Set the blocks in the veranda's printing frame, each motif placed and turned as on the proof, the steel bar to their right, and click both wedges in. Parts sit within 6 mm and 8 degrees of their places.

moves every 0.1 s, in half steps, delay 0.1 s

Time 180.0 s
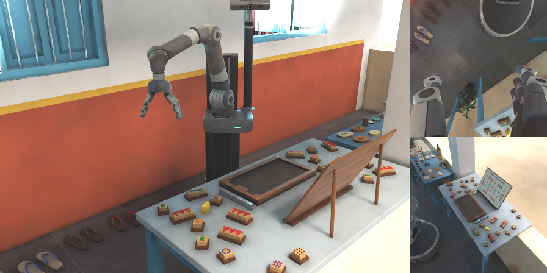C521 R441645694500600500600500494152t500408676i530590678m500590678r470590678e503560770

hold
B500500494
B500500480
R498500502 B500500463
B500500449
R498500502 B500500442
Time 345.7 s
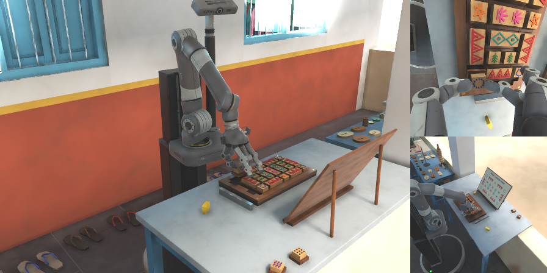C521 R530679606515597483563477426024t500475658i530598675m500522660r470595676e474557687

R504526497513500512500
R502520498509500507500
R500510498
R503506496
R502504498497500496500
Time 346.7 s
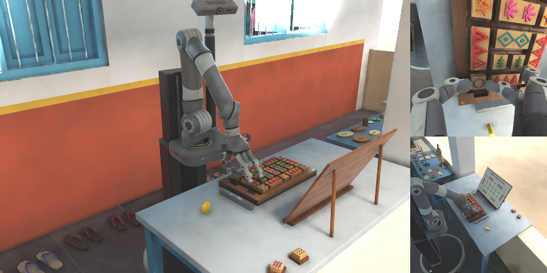C521 R531686606515597483563477426024t500475658i530598676m500522660r470595676e480557683

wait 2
Rt500504499i500499500m500493497
R500502500t500501499i500499500m500498499
Rt500499500i500501500m500501500
R500496500t500497500i500501500m500503500
R500484500t500496500m500504500
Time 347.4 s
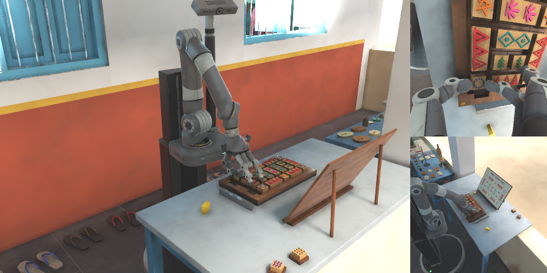C521 R531687606516597482563476426025t500474658i530597676m500522660r470595676e479557683

R500470500t500497500i500503498m500504500r500504498
R499460496502508502500i500514492r500515492
R498458488502516502500t500506500i500527481m500495500r500530481
R499474478504526503500
R496492467506538503500
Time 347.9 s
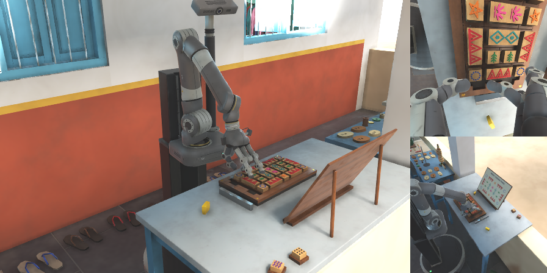C521 R530679605514597482559477422031t500472658i530611668m500526660r470609669e475557687

R496500457507552505500t500504500m500496500
R493500449509564505500t500498500i500501499m500499499r500501499
R492500442510570503500t500500499i500498502m500496498r500499501
R490502440510574501500t500501500i500500501m500499500r500500499
R490500438510576499500t500501499i500499501m500497499r500499500
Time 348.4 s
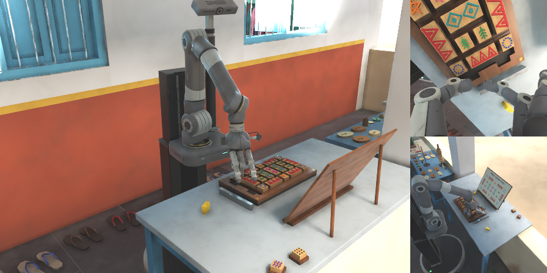C521 R528677593502599486511486402020t500476658i530624657m500520659r470624657e488557677

R490500438510576497500t500503499i500497503m500495499r500497503
R490500442510572497500t500501500i500500499m500499500r500503497
R489502446509566495500t500501501i500503497m500502501
R490508454505554495500i500503497
R493516465503542496500
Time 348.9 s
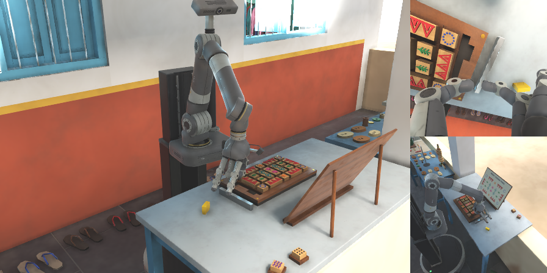C521 R525678576498600498443497418015t500478657i530623659m500517659r470623659e501561661

R495524475503530496500
R496528485500518498500
R497520494500508500500
R500510498
hold
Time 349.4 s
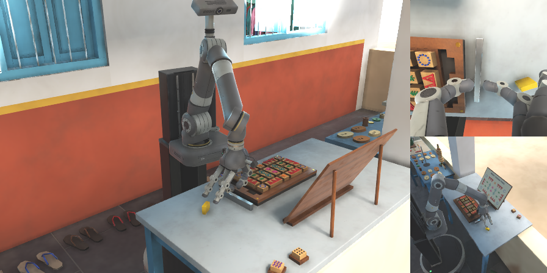C521 R524684570499600501424500435017t500478658i530624657m500519660r470625657e506564653

hold
hold
R500520500
R500538500e518508486
R500534498e515508490
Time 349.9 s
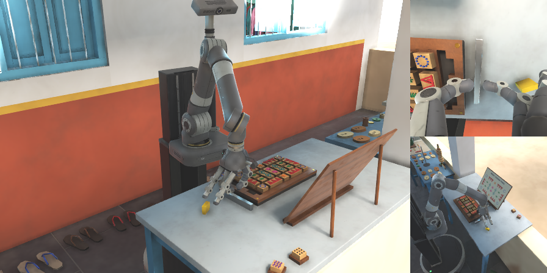C521 R524686570500600500424500435017t500478658i530624657m500519660r470625657e507565652

R500518500t500505500m500496500e507504495
R500510502498500498500t500506500m500495500e502502498
hold
Rt500499500m500495500
R500504500m500495500
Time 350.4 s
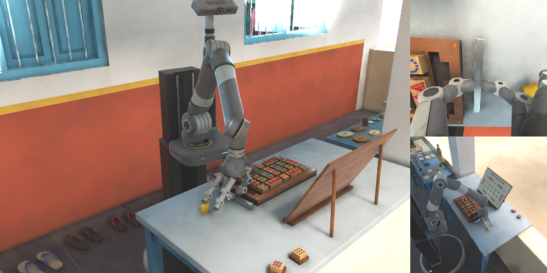C521 R524691570499600499424498435009t500483658i530624657m500515660r470629653e509566651

Rt500501499m500498499r500496504
Rt500506497i500495505m500494496r500494506
Rt500509495i500493506m500489493r500493507
Rt500509495i500493506m500487492
R498500500t500510495i500492506m500486492r500492507
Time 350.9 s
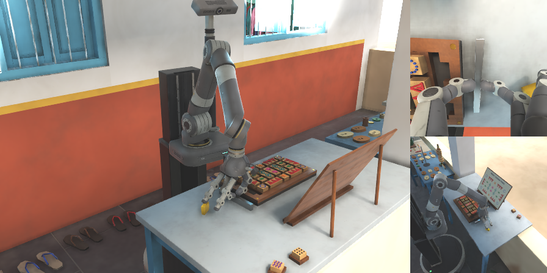C521 R524691570498600499424498435008t500482658i530621660m500513660r470629653e510566651

R498488500i500492506r500490509
R500472500i500492506
R502454502503492496500i500492505
R501440504502482498500i500492505r500492506
R503440506502470498500i500493504r500492506
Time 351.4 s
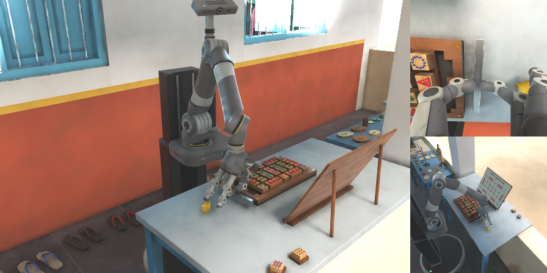C521 R524685570499600499426499433007t500483659i530610669m500513660r470619662e507564653

R505452509502456498500i500492504m500485492r500492506
R508474513500440500500r500492505
R510492515500428500500i500494503r500492505
R510498517502420500500t500510494i500494503r500492505
R510498517502416500500r500492505
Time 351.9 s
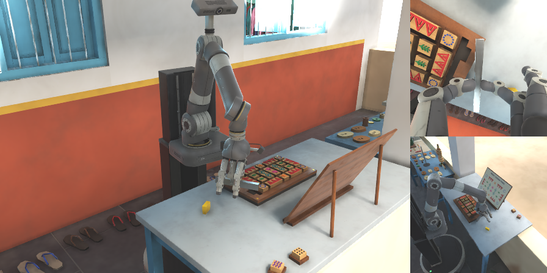C521 R526675573500600500466500406007t500482659i530599674m500513661r470607670e502562658

R510498519500414500500
R510500519500414500500
R510500519500414500500
R511498520500414500500
R510498519500416500500
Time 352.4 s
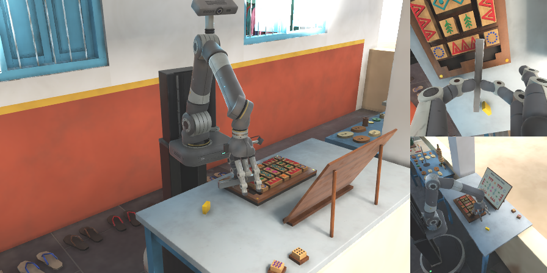C521 R529675578500600500547500412007t500482659i530595676m500513661r470600675e499560661

R510500519500414500500
R510500517502414500500
R510498517500414500500
R511498520500414500500
R511498522500414500500
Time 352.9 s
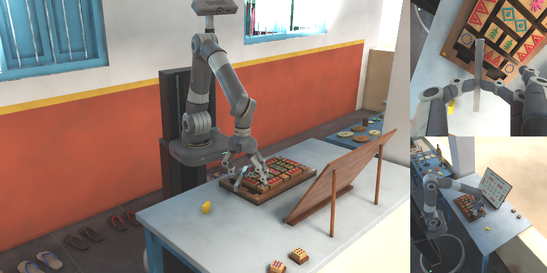C521 R532675584500600500597500476007t500482659i530595676m500513661r470600675e497559664

R510500517500418500500
R508500515500424500500
R506498513500436500500
R507500511500450500500
R505512507500468500500
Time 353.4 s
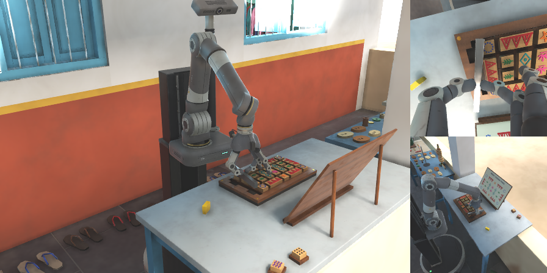C521 R534675588500600500587500549007t500482659i530595676m500513661r470600675e495559666

R501522504500480500500
R500518502500490500500
R500508502
R500502502
R500500500500500500500
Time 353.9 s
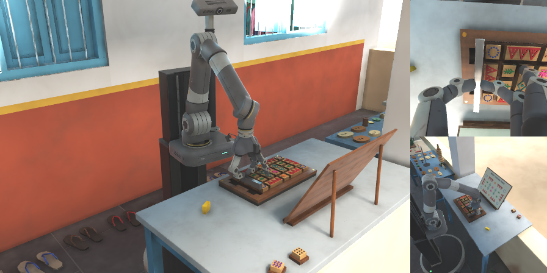C521 R535679590500600500576500565007t500482659i530595676m500513661r470600675e496559665

hold
hold
R498508498511500495500
R495520495519500490500
R495524493519500490500
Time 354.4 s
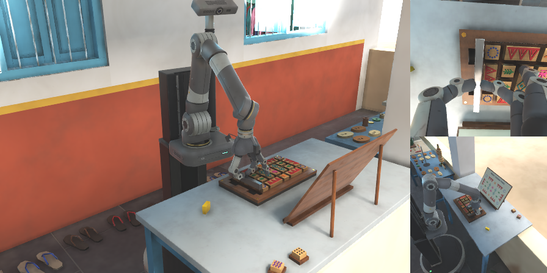C521 R535680590502600503576497565007t500482659i530595676m500513661r470600675e497560663

R497516496515500490500
R503508494509500491500
R506504489505500495500
R503506494501500492500
R498508500500500488500
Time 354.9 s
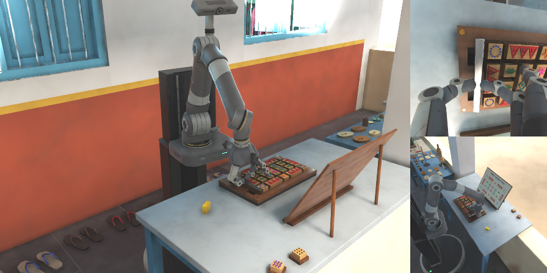C521 R535684588509598516575483564007t500482659i530595676m500513661r470600675e499562654

R496510499500500486500
R496512499502500488500
hold
hold
hold
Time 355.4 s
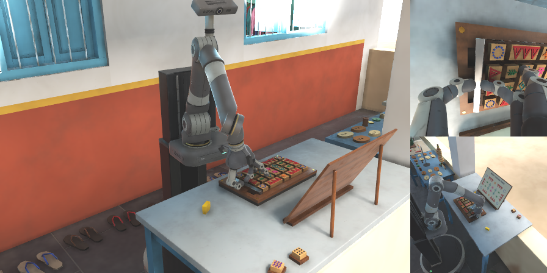C521 R535687588519597516573475563007t500483659i530595676m500513661r470600675e497562653

Rt500508496m500489494
Rt500503498m500496498
R500498502t500499500m500501500
R500494502t500497500m500502500
R500482500t500496500m500504500
R500470500t500495500i500509496m500506500r500507496
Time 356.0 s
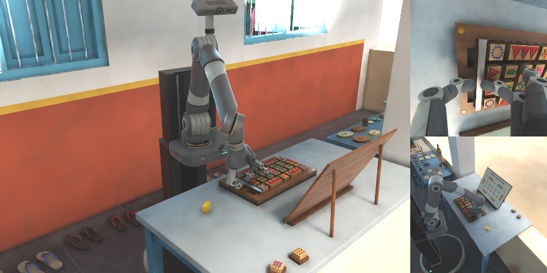C521 R535685588519597516573475563009t500481659i530595676m500514661r470600675e497562654

R508464503t500497499i500517491r500514491
R520462505500496500500t500499499i500518489r500518488
R539476507498494502500i500514491r500517488
R555492509497492504500i500512491r500512490
R575500514497488504500i500511491m500500499r500508494
